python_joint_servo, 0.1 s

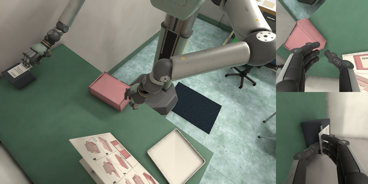R joints 50 51 -93 49 22 3 93, 758 -525 860, 94 3 -34, 34 0 94, 0, tips 0 -9 145, 23 7 147, 0 7 147, -23 7 147. L joints 89 41 -107 93 -53 10 16, 571 137 923, 5 -38 -92, 62 74 -27, 12, tips 0 16 145, 23 -14 147, 0 -14 147, -23 -14 147. Torso joints 796. Base. Camera 867 364 1577, -46 -30 -84, -63 78 7
right.servo_j([0.876, 0.896, -1.626, 0.860, 0.390, 0.047, 1.617])
right.gripper.move(0.000)
right.move_thumb(0.000, -0.009, 0.145)
right.move_index(0.023, 0.007, 0.147)
right.move_middle(0.000, 0.007, 0.147)
right.move_ring(-0.023, 0.007, 0.147)
left.servo_j([1.555, 0.713, -1.862, 1.621, -0.928, 0.166, 0.271])
left.gripper.move(0.012)
left.move_thumb(0.000, 0.016, 0.145)
left.move_index(0.023, -0.014, 0.147)
left.move_middle(0.000, -0.014, 0.147)
left.move_ring(-0.023, -0.014, 0.147)
torso.move(0.796)
base.move(0.000, 0.000, 0.000)

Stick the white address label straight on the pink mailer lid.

right.servo_j([0.872, 0.929, -1.627, 0.916, 0.395, 0.026, 1.608])
right.move_thumb(0.000, -0.003, 0.143)
right.move_index(0.023, 0.003, 0.146)
right.move_middle(0.000, 0.002, 0.145)
right.move_ring(-0.023, 0.004, 0.145)
left.servo_j([1.557, 0.710, -1.862, 1.621, -0.931, 0.170, 0.266])
left.move_thumb(0.000, 0.015, 0.145)
left.move_ring(-0.023, -0.014, 0.146)
